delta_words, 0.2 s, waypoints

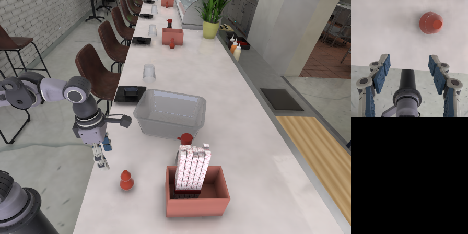R -173 493 384, 11 99 1, 12 0 -99, 63. Camera 1670, 5 64 76, 100 -8 0

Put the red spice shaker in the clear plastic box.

R right 16 up 1 near 10 cw 2 tipright 1
